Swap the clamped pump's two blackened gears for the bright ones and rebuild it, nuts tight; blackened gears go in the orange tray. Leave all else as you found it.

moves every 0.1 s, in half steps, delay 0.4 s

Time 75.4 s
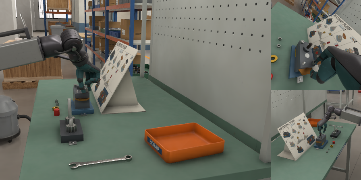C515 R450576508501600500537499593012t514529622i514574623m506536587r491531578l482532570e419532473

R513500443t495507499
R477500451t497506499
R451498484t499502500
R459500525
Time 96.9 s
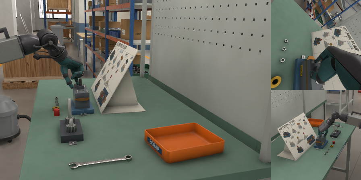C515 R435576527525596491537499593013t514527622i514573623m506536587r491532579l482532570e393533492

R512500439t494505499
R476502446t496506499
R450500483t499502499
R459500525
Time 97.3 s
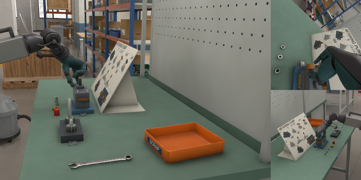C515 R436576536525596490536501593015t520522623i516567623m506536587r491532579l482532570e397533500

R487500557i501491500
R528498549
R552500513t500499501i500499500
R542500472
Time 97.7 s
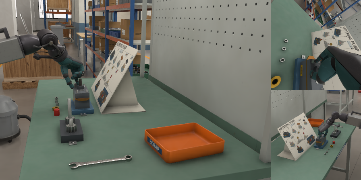C515 R434576527525596491537499593014t514527622i514576623m506536587r491532579l482532570e393533492

R513502441t494505499
R476500446t496505499
R449498481t499502499
R459500525
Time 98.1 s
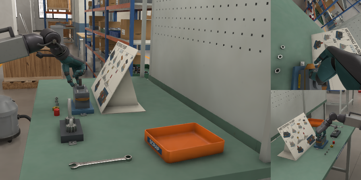C515 R436576536525596490536501593015t521522623i515568623m506536587r491532579l482532570e397533500

R487500557t501500500i502491500
R528500549
R552500513i500499500
R543500471
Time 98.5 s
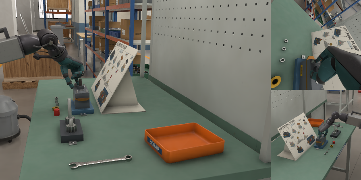C515 R434576527525596491537499593015t514527622i514576623m506536587r491532579l482532570e393533492

R512500442t495505499
R475500447
R450498483
R461500524
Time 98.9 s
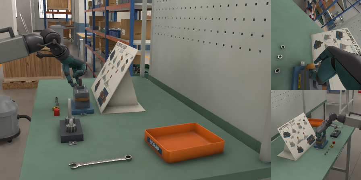C515 R436576536525596490536501593015t520522623i516568623m506536587r491532579l482532570e397533500

R491500554i501492500
R528500549
R553500515
R546498479
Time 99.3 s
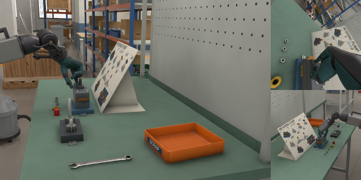C515 R435576527525596491536499593013t515527622i514573623m506536587r491532579l482532570e393533493

R522496464i500501500
R493496471t496506499
R476498489t497502500
R478500500t499500500
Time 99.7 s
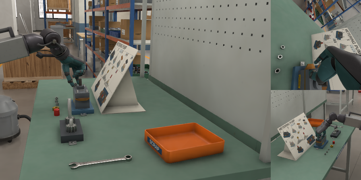C515 R436576536525596490536500593014t521523622i515568623m506536587r491532579l482532570e397533500

R489500502t501499500
hold
hold
hold
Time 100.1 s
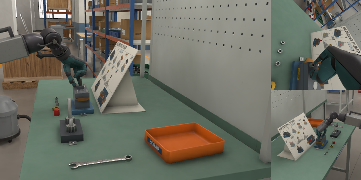C515 R436576531525596490536500593010t514528622i515568623m506536587r491532579l482532570e396533496

Rt500503500i500495499
Rt500505500i501494499
hold
Rt500504500i500500501
Rt500504500i499502500
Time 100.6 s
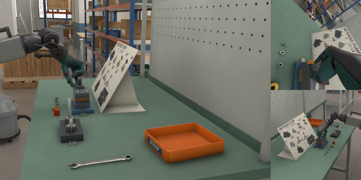C515 R435576531525596490536500593011t515527622i515568623m506536587r491532579l482532570e395533496

Rt500504500i500501500
Rt500504500i500498500
Rt500504500
Rt500504500i500499500
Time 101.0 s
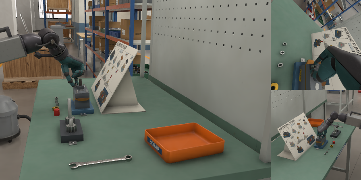C515 R435576531525596490536500593003t515532622i516564622m506536587r491532579l482532570e395533496

Rt500499500i500498500
Ri501496499
Ri501495499
Rt501506498i501497499r500500499
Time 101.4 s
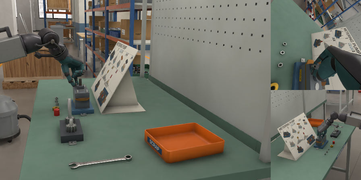C515 R435576531525596490536500593000t515536622i516563622m506536587r491532579l482532570e395533496

Rt501510497i501493499m500499497r500499496l501499498
Rt501514495i501489497m500498496l501499496
Rt501512496m500498496r500499496l502499496
Ri502488497m500498496r500499496l502500496
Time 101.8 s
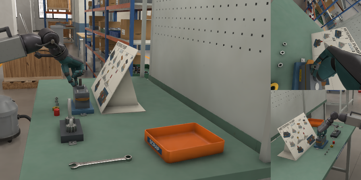C515 R435576531525596490536500593000t515535622i516561622m506536587r491532579l482532570e395533496

Rt502511496m500498496r500499496l502500496
Rm500499496r500499496l501499496
Rm501499496r500499496l501499496
Rm501499496r500499496l500499496
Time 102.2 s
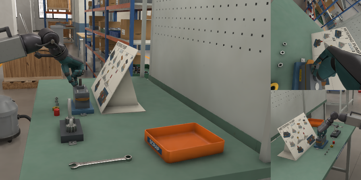C515 R435576531525596490536500593000t515537622i516560622m506535583r492531575l482531567e395533496

Rm500499496r500499496
R502496499m500499496r500499496l500500498
Rm500499496r500499496l500501498
R502496499
R501496497m500500497r500500497
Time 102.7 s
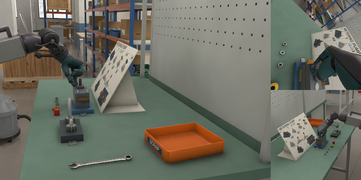C515 R435576531525596490536500593000t515537622i517560622m507533578r492529570l484530561e395533496

R501496497
R503494498
R503494498m500501498r500501497
R502492499
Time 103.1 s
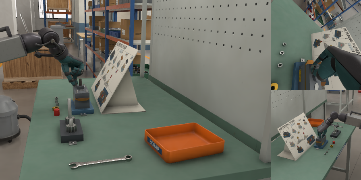C515 R435575532525596490536500593000t515537622i517560622m507532573r492528566l483531557e395532496

R501488497
R493484507
R477482527
R458484549
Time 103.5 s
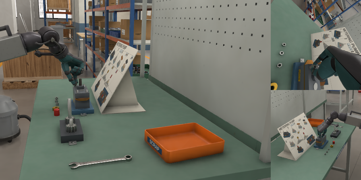C515 R435574531525596490536500593000t515537622i517560622m507532571r492528565l483531557e395531496

R439490567
R426496573
R422500574
R425512567
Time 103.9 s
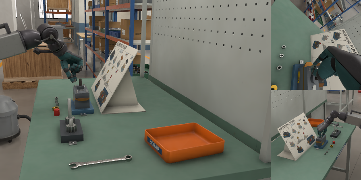C515 R434571533525596490536500593000t515537622i517560622m507533570r492529564l483531557e393529498

R427530563
R443556548
R466584525503498501500
R488596508
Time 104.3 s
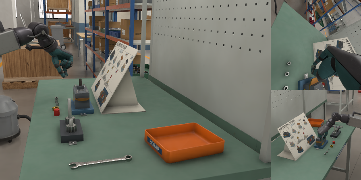C515 R418570549525596490536500593000t515537622i517560622m507533570r492529564l483531557e381528511

R499588498
R501570497
R501548497
R502528499
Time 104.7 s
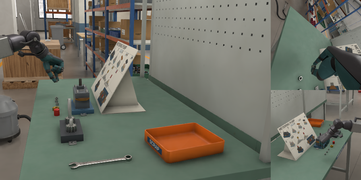C515 R405581560526596490536500593000t515537622i517560622m507533570r492529564l483531557e370538519

R503512498
hold
Rt504511496i501490497
hold
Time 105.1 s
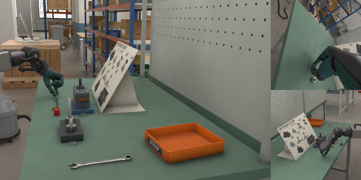C515 R405597560525596491536499593000t515537622i517560622m507533570r492529564l483531557e369551518

Rt502505499i501495499r500500499
R502500499t499500500i501500500r500500501l501500500
Rt499499500r499500500l500500499
Rt500499500i500499500r500500499l499500500
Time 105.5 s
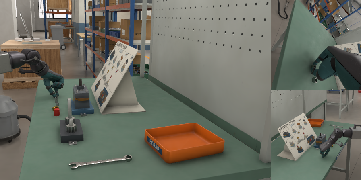C515 R405598560525596491536499593000t514537622i517560622m507533570r492529564l483531557e369552518

Rt500498500i499500500r500500499l500500501
Ri499501500l500500501
Rt501494500i499505501m500500501r500500501
Rt501491500i499507501m500501508r500501507l500500506
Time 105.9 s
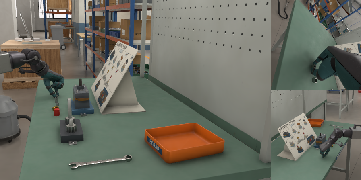C515 R405598560525596491536499593000t514537622i517562622m507533570r492529565l483531556e369552518

R503488498t501490500i499505500m500501511r499501506l500500509
R503466498500502500500t501491500i499501500m500501506l500499508
R502440499499508503500t500498500m500501506r499501503l500501507
R502414499502518506500t500501500m499501505r500501503
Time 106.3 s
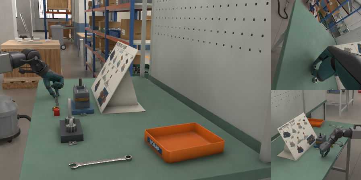C515 R405598560525596491536499593000t514536622i516563622m507533570r492529564l482531557e369552518

R506400498504526507500t500503501m499501506r500501503l500502504
R508394497506532508500r500501503
R522402486506536508500m500501503r500501503l500501502
R546420467507540510500m500502502l501501502
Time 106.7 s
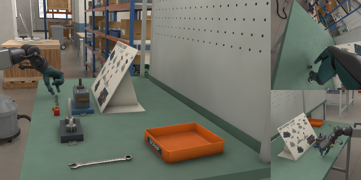C515 R405591560524596490538500593011t515525621i515567623m507534579r492530572l482530565e369546519

R568446447507542510500r500500502
R581474434508544509500
R584494427510544508500l500500501
R583500423509542506500
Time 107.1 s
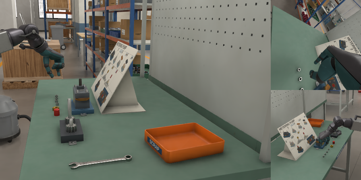C515 R406572560517598490555499584009t515528622i515567623m506535585r492531576l481532568e370528521

R582500417508540504500
R579500416508536504500
R573502418507530503500
R562502423506524501500
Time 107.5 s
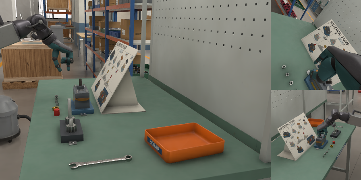C515 R422563546506600493580499559009t515528622i515567623m506536587r492532578l482533570e381521514

R543502442504516499500
R522500471
hold
hold
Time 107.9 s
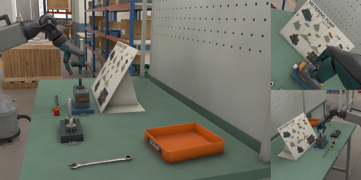C515 R436563531501600498592500538009t515528622i515567623m506536587r492532578l482532570e393521503

hold
hold
hold
Rt500496500i500506500m500502504
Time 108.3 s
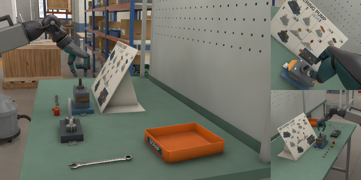C515 R443563522501600500596499529009t515528622i515567623m506536587r492532578l482532570e397522497

Rt499485502i502518500m499512519
Rt500472501i504527498m499534533
Rt500468500i507526498m499556532
Rt501476498i506521496m501550518
Rt500486498i505512497m501534504
Rm501519499
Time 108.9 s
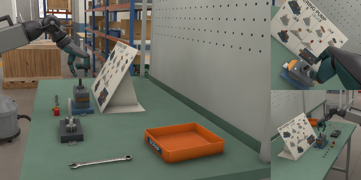C515 R443563522501600500596499530018t515524623i515573623m506539592r492532578l482532570e397522498

Rm501510499
R502504499t500501500i500498501m500498500
R502526499t500505500i500495502m500490500
R502550499t500509500i500492502m500488500
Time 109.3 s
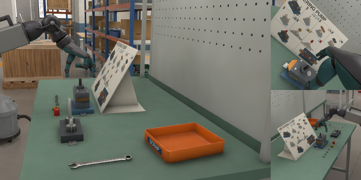C515 R443563522501600500596499530092t515492623i523602620m506595624r492532578l482532570e397522498

R501564497501502502500t500511500i500491503m500496500
R501564497t500510500i500491502m500496500
R501552497t500506500i500498501m500494500r500500499
R501538497t501517499i500494501m500487499r500499496l501499498
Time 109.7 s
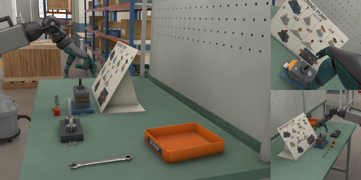C515 R443564522501600500596499530093t515490622i524603619m506602623r492532578l482532570e397523498

R502520499t500500499i500498501m500499500r500500499l500500501
Rt500502500m500501500l500500501
Rt499494500m500505500
hold
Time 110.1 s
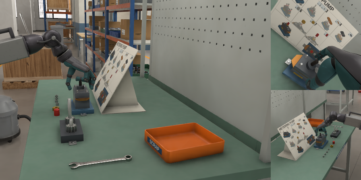C515 R443578522501600500596499529074t515503622i524592622m506592623r492532578l482532570e397534497

Rt500499500i500499500m500498500
Rt500503500i500496500m500495500
Rt500505500i500496500
Ri500494500m500495500
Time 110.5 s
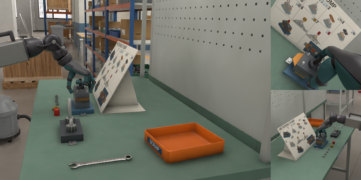C515 R443581522501600500596499529069t515506622i524590623m506589623r492532578l481532570e397536497

Rt500503500i500494500m500495500
Rt500502500i500494500m500495500
Rt500502500i500494500m500495500
R501500497t500503500i500499500m500501500
Rt500507499i500495500m500496499l501500500
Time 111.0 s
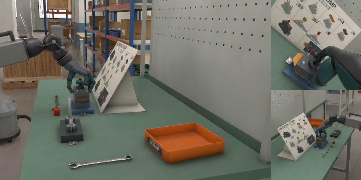C515 R443581522501600500596499529061t515509622i523585623m506584623r492532578l481532570e397536497

Rt501523496i499488500m500488498r500499496l501500497
Rt503536490i498479498m500479495l502499496
Rt503538488i498477497m499478494r500499496
Rt504539487i498476496m499478493r500499496l502500496
Rr500499496l502500496
Rr500499496
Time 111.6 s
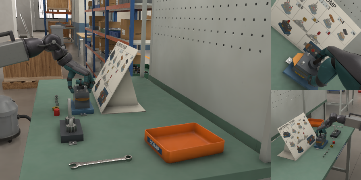C515 R443581522501600500596499529053t515513622i524581623m506581623r492531576l482532569e397536497

Rr500499496l501499496
hold
Rr500499496l500499496
R501498497r500499496l500500497
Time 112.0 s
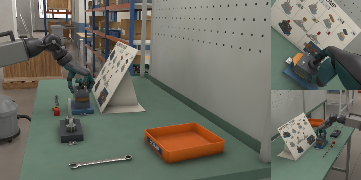C515 R443581522501600500596499529052t515514622i524580623m506580623r492530572l483531564e397536497

R502494499
R502492499r500500496
R501488497
R501478497
R501470497
R502462499
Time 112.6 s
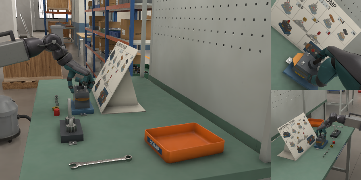C515 R443581522500600500596500529052t515514622i524580623m506580623r492528567l483530558e397536497

R502450499
R501444497
R501446497
R502450499
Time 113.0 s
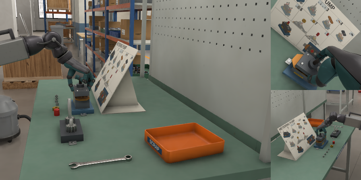C515 R443578522501600500596499529052t515514623i524580623m506580623r492529565l483530557e397534497

R502454499
R501460497
R499470503
R494478528
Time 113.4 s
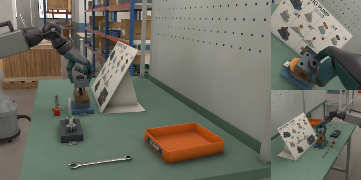C515 R443570522501600500596499529052t516513623i524580623m506580623r492529565l483530557e397526497

R488484558t502539486m500479494r499500498l501501500
R483488586
R476492605
R469494612
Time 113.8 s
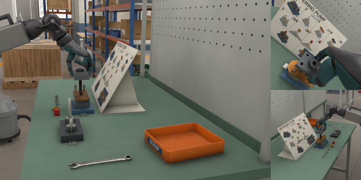C515 R443561523501600500596499529052t516513623i524580623m506580623r492529565l483530557e397520498

R466496614
R462502609
R459516604
R466550578
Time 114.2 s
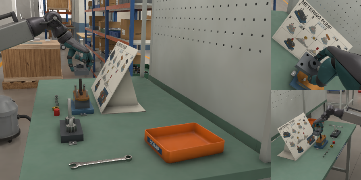C515 R440560540501600500596499529052t514514623i524580623m507580623r492529564l483531557e395518513

R478580546t505539486m499478494
R492600517501500502500
R498604501
R501594497
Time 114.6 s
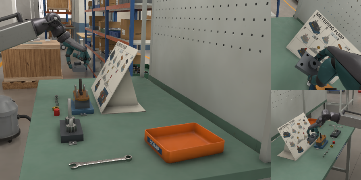C515 R433561561501600500596499529052t514514623i524580623m507580623r492529564l483531556e389520534

R499576496
R501550497
R502532496
R501510497
